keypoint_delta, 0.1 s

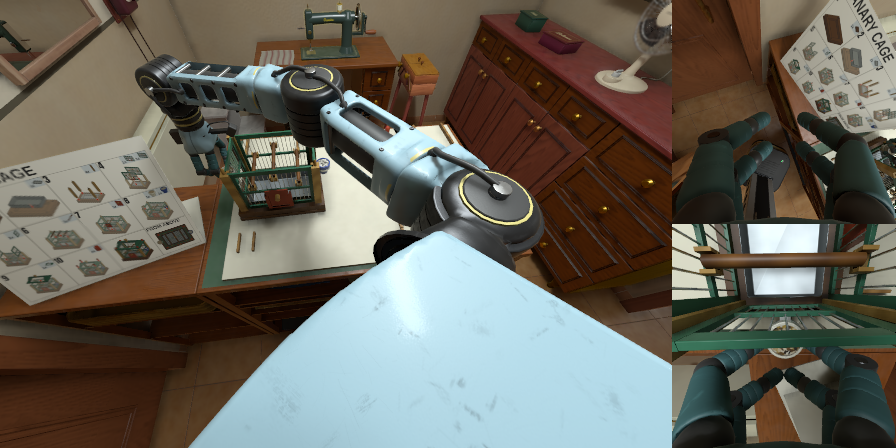R -314 430 445, 1 100 -2, 14 -2 -99, 38, tips 19 -26 131, 19 28 131, -19 8 126, -19 -8 126. L -525 211 30, -28 93 24, 22 -18 96, 27, tips 19 21 131, 19 -22 131, -19 -21 131, -19 21 131. Base. Head -50 57. Camera 562, 0 84 54, 100 0 0

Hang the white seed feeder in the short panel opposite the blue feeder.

R500466500497500521503499479t500487500i500511500m500522504r500478504 L500500500i500499500m500500500r500500500 B500500500 E500500
